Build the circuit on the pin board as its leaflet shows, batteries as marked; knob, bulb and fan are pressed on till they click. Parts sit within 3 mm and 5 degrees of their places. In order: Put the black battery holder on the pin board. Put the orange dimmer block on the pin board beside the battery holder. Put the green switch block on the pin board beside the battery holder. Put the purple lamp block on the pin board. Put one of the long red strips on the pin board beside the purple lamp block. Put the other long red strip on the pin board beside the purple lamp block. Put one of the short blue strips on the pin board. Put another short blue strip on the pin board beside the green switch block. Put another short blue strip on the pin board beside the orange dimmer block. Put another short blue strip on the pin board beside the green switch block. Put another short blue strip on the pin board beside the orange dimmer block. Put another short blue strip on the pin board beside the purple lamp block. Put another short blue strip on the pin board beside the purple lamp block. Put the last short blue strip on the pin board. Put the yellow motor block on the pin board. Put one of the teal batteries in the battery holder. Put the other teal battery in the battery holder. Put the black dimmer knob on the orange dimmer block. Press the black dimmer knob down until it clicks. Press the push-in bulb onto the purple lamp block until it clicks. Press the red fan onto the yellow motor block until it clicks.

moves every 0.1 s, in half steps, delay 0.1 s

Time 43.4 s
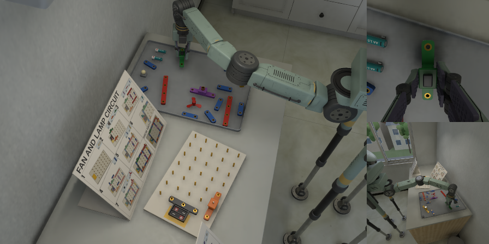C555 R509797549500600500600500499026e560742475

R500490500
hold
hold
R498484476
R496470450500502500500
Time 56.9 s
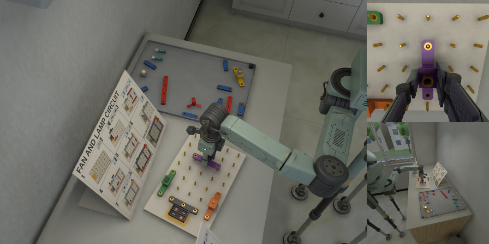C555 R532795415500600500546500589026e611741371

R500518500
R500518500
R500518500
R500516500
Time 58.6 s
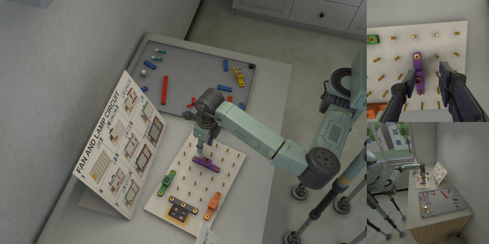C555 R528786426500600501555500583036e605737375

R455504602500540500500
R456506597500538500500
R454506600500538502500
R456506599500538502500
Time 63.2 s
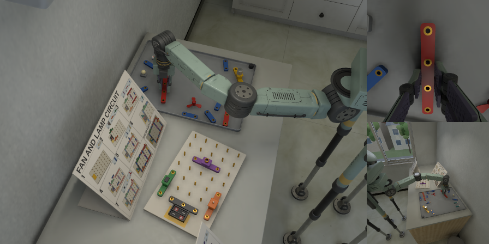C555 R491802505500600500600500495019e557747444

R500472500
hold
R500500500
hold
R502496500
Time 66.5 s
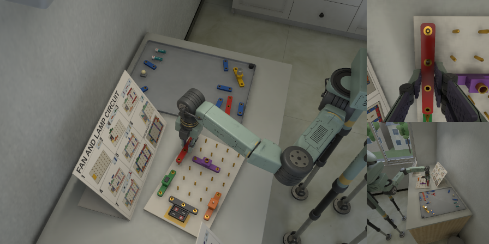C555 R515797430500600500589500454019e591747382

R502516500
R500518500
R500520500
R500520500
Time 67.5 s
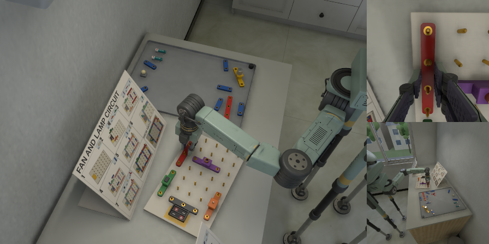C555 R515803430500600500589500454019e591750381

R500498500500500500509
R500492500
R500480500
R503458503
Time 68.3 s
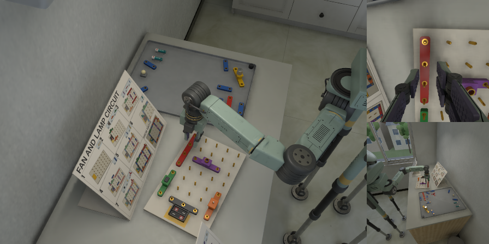C555 R520791435499600500590500456029e592744382

R579502578500482498500
R579510578501482498500
R577512578502482500500
R577512578502482500500e488500509
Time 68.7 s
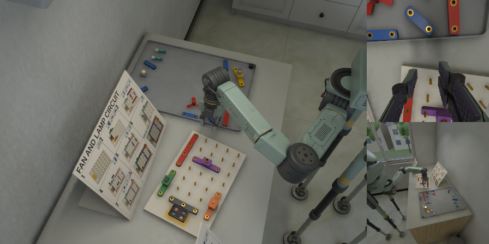C555 R537791452499600499595500468034e593741381

R576512576501484498500
R565516564501488498500
R552518553501492498500
R530512532
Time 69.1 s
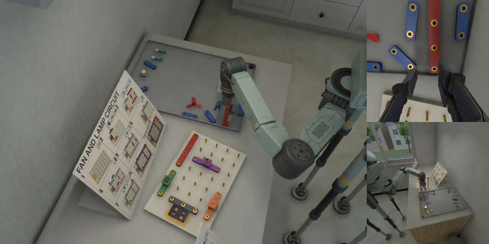C555 R552794467499600499598500478034e590740384

R509504510502498500500
hold
hold
R502518500
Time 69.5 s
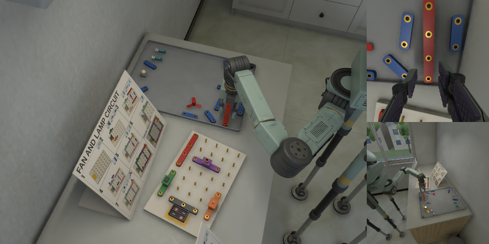C555 R554795469500600500598500480034e588740385

R504538499
R502542500
R500534500
R500526500
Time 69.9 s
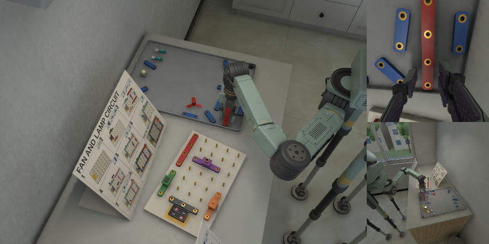C555 R555802469500600500598500480034e588743385

R500518500
R502510500
hold
hold
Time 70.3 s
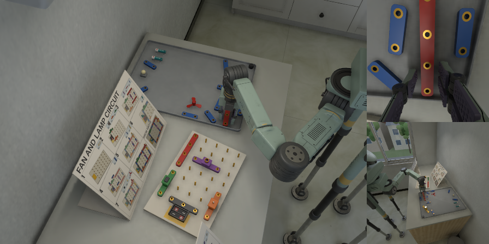C555 R555806469500600500598500479034e588745385

R498500500500500500477
hold
R500500500
hold
hold
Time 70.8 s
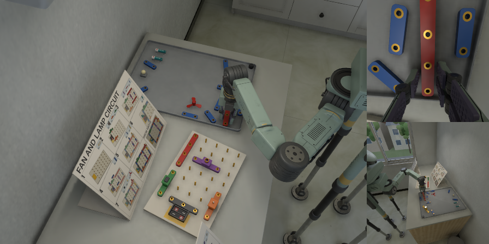C555 R555806469500600500598500479024e588745385

hold
hold
hold
R500498500
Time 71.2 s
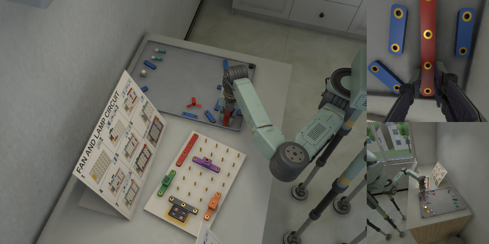C555 R555806469500600500598500479019e588745385

R500488500
R500478500
R500466500
R500460500
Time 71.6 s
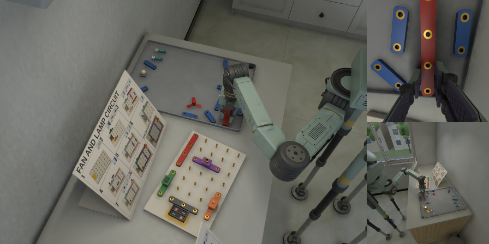C555 R555803469500600500598500479019e588744385

R500472500
R500490500
hold
hold
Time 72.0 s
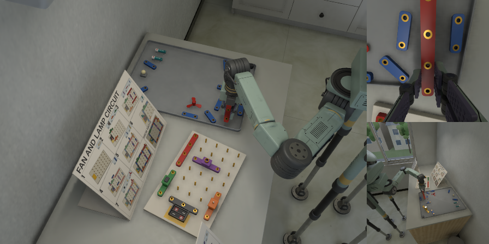C555 R555797469500600500598500479019e589741385

hold
R499470494
R494444483
R482450451500504500500
R472472418500510498500
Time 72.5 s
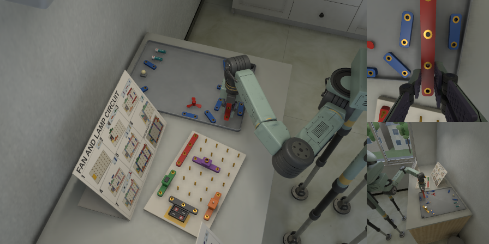C555 R554791467500600500598500479019e590739384

R470486402500512498500
R475492397498512500500
R480494394498512500500e569488462
R486492394500512500500e572482466
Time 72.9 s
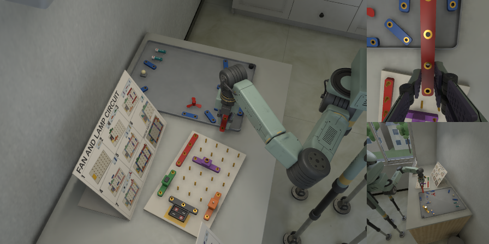C555 R548787448500600500596500471019e601741376

R492492393500512500500
R499492395500512500500
R505492396498512500500e573482478
R511494394498512500500e576476481
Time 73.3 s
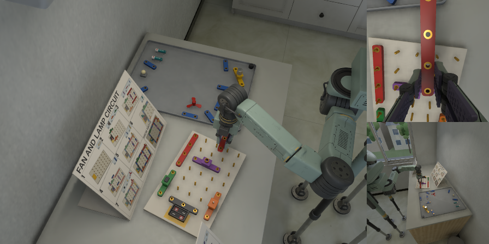C555 R547786425501600501593500463019e616741369

R516502399498512500500
R517516411500510500500
R513540443500506500500
R506558476
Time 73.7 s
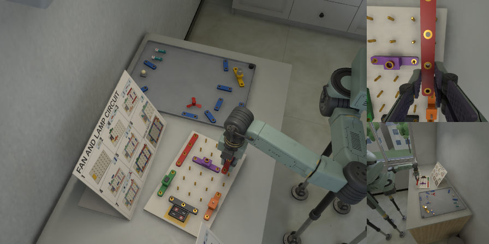C555 R550786403500600501589500455019e630740365

R501542496
R500516500
hold
hold
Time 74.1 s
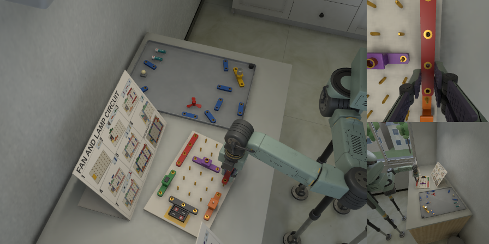C555 R551794400500600500589500454019e633745364

R498506500
R499514502
R499514502498500500500
R500512500
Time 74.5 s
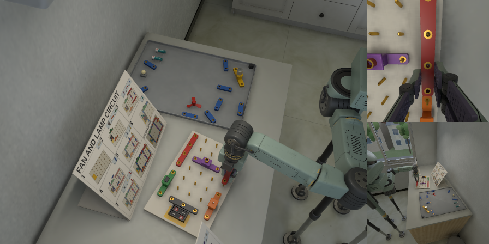C555 R551796400500600501589500454019e632745364

R500512500
R500516500
R500520500
R500520500
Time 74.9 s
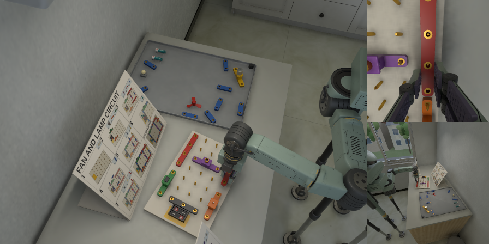C555 R550799400500600500589500454019e632747364

R500518500
R500516500
hold
hold
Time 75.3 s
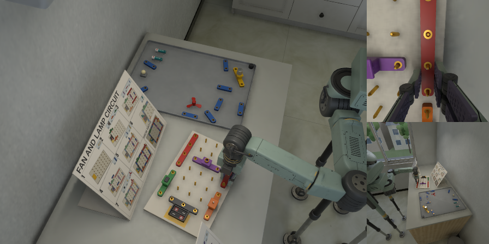C555 R550803400500600500589500454019e633749363

R500500500500500500510
R500498500500500500509
R500492500
R500482500
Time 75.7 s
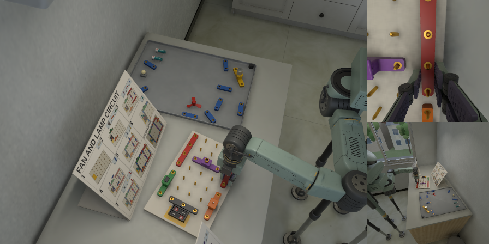C555 R550803401500600500589500454024e633749363

R500458500
R502436508500498500500
R511442536500486500500
R517462568500472500500
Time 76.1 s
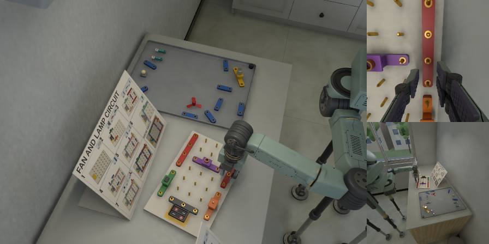C555 R551795401500600500589500455028e632744364

R510486590500464500500
R500502603500460500500
R492508611502456500500
R485506607502456500500
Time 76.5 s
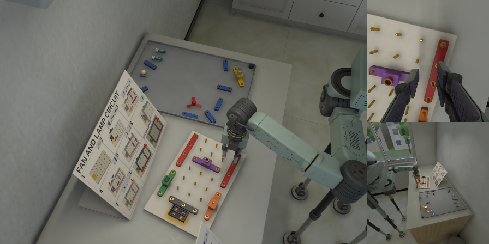C555 R553790419500600499598500478028e625738367

R479506606502456500500
R472506604500458500500
R468504605500456500500
R468504605502456500500
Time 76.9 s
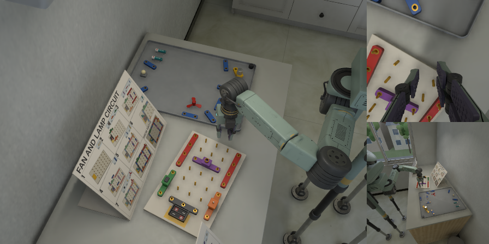C555 R548791442500600499599500511028e608731375

R466504603502456501500
R464504595500458502500e418512561
R467512584500466502500e427526555
R476520563502480501500
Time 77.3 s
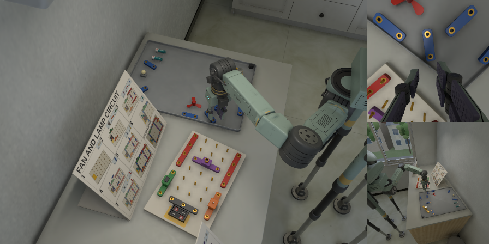C555 R541792464500600499591500542028e589729389

R486514534502490501500
hold
R500500500
R502500500500500500500
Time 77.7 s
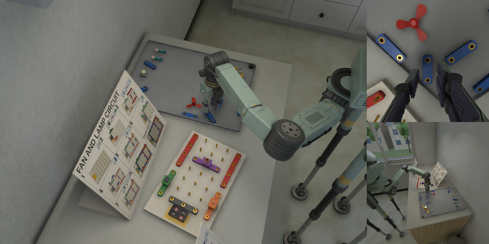C555 R537795473500600500586500551028e582731395

R500500500
R500504500
R500520500
R500536500
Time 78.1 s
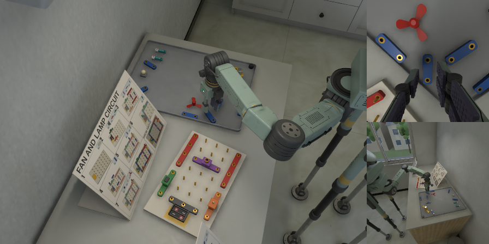C555 R537795473500600500586500551028e582731395

R500540498
R500536498
R500526500
R500518500
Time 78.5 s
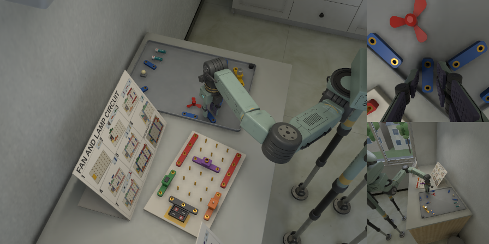C555 R537803473500600500586500551028e581735394

R502510500
hold
R500500500
R498498500500500500483
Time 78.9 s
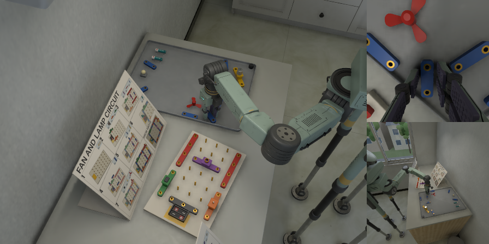C555 R538806473500600500586500551028e581736394

hold
R500500500
hold
hold
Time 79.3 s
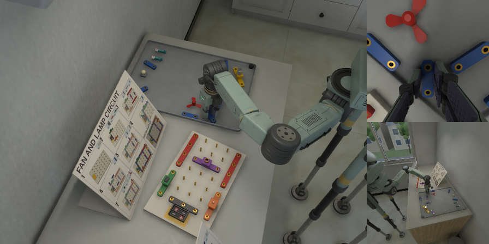C555 R537805473500600500586500551020e581736394

hold
hold
hold
R500498500
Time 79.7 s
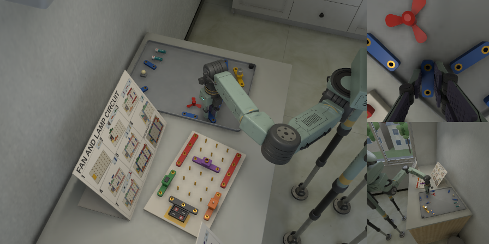C555 R537805473500600500586500551019e581736394

R500490500
R500478500
R500466500
R500460500
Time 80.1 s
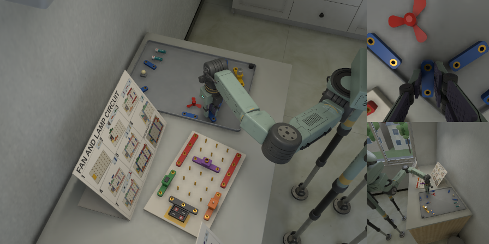C555 R537802473500600500586500551019e581735394

R500472500
hold
R500500500
hold
R501496496
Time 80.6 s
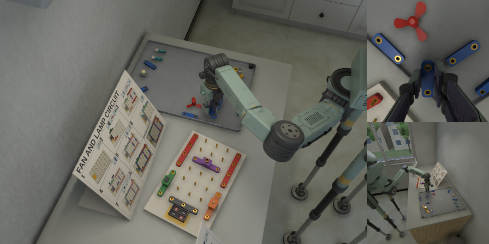C555 R537797473500600500586500551019e582732394

R504482483500496500500
R509468463500490500500
R515468435500476500500
R518478415500464500500
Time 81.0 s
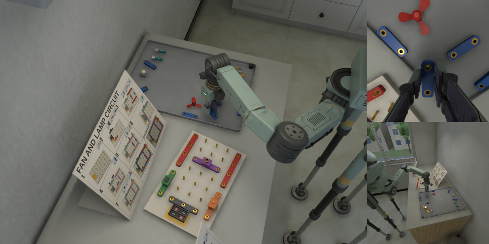C555 R538794469500600500584500554019e585730392

R522486404500456500500
R523490402500454498500
R523490402500454498500
R520496406500458498500
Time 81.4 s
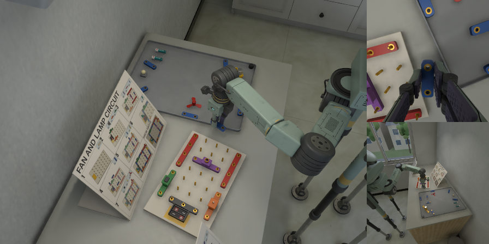C555 R543790449500600500564500577019e602728380

R516516430498474499500
R510534458498488499500
R505528480
hold
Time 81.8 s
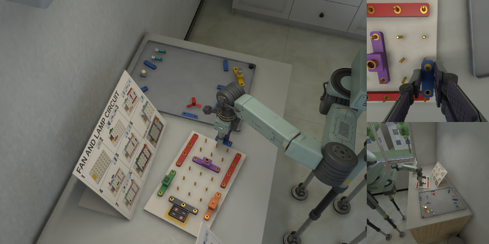C555 R547793434501600500546500589019e614728374

R500500500
hold
hold
hold
R496508501
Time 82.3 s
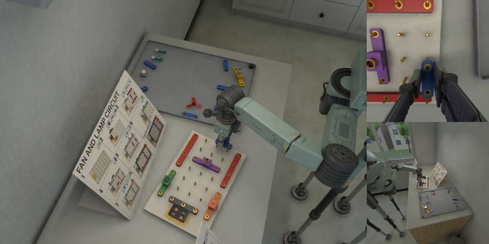C555 R547794433501600500546500589019e614729373

R494514501500500502500
R496514501
R498514500
R500514500
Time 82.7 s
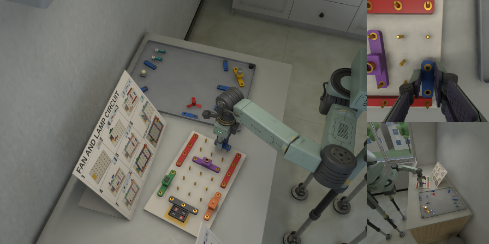C555 R546797433500600500546500589019e613730373

R500516500
R500518500
R500520500
R500520500
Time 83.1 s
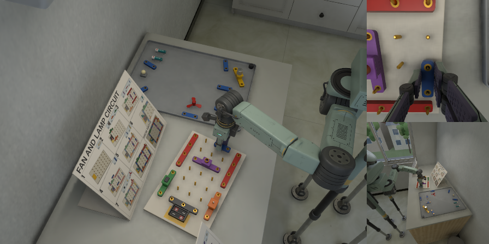C555 R546800433500600500546500589019e613731373

R500516500
hold
R500504500
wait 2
R500500500500500500510
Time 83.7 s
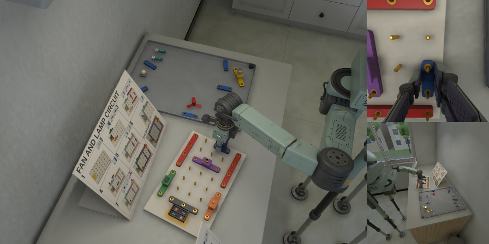C555 R546803433500600500546500589019e612733373

R500498500500500500509
R500492500
R500482500
R500458502
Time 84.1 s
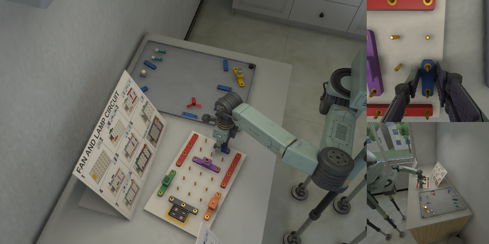C555 R546802433500600500546500589028e613732373

R500440510500502500500
R502446534500518500500
R502464559500536500506
R501484570500552498500
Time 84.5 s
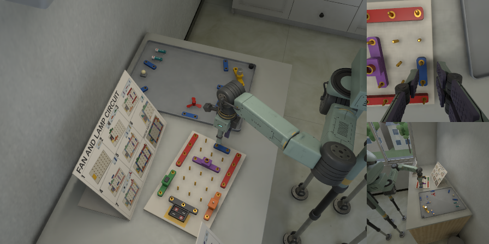C555 R546791438500600500554500584028e612728374

R501498572500560498500
R503506571500564500500
R504508573500566500500
R503508571502564500500
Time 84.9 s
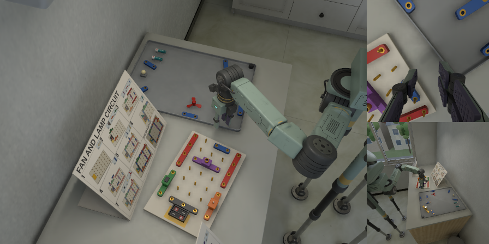C555 R547790454500600499586500551034e601729380

R503506571502564500500
R503506571500566500500
R503506571500564500500
R503508571502562500500
